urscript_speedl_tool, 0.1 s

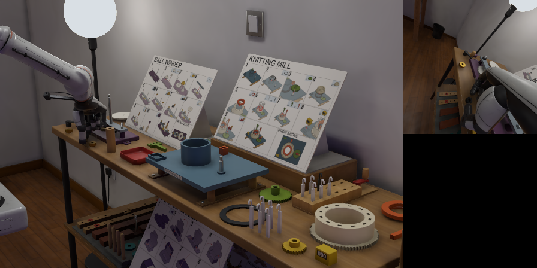R -434 640 1996, 0 100 0, -1 0 100, 15, tips 24 42 155, 24 94 156, 9 62 103, -14 55 88, -31 57 81. Base. Camera 638, -1 30 96, 100 2 0

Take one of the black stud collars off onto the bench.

speedl(in_tool([0.019, 0.043, -0.067, 0.00, 0.01, 0.04]), a=5)
rq_move(228)
set_thumb([0.000, 0.000, 0.000])
set_index([0.000, 0.000, 0.000])
set_middle([0.000, 0.001, 0.012])
set_ring([0.000, 0.000, 0.000])
set_little([0.003, -0.002, 0.016])
set_base([0.000, 0.000, 0.00])
